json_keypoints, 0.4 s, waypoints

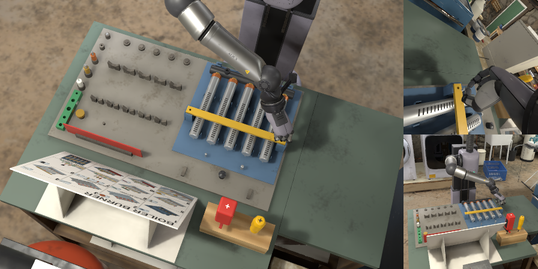R 488 129 97, -2 3 -100, 71 70 1, 0, tips 15 31 91, 15 47 92, 5 38 53, -8 36 47. Base. Camera 1071 61 1344, -37 -11 -92, -33 94 3
{"arm": {"points": [490.2, 125.5, 217.4, 480.8, 122.3, 97.4, 494.9, 136.4, 97.6], "thumb": [14.7, 31.1, 90.5], "index": [15.4, 47.4, 91.8], "middle": [5.3, 38.0, 52.7], "ring": [-8.4, 36.0, 46.8]}, "base": [0.0, 0.0, 0.000]}

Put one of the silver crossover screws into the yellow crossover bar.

{"arm": {"points": [493.1, 137.2, 207.1, 483.7, 134.0, 87.1, 497.9, 148.1, 87.3], "thumb": [15.5, 37.7, 87.2], "index": [16.5, 42.2, 89.3], "middle": [5.3, 38.0, 52.6], "ring": [-8.4, 36.0, 46.7]}}
